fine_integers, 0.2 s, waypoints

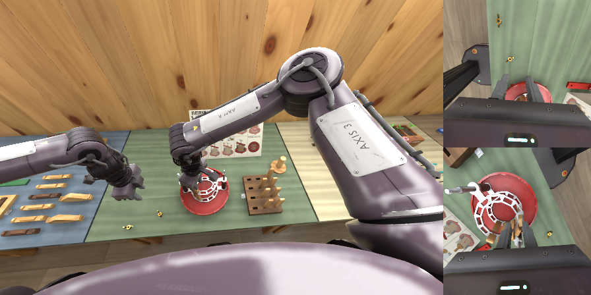R 395 66 211, 0 0 -100, -86 50 0, 21. L 377 285 220, 1 0 -100, 100 -3 1, 34. Base. Camera 131 -4 775, 61 -7 -79, -10 -99 0
39508,6616,21122,15654,-27201,13,2076,37726,28535,22037,22505,21820,9,3445,0,0,0

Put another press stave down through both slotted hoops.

39898,2585,23961,16587,-26627,20,2076,37748,28498,22043,22503,21819,10,3445,-7,-2,-2
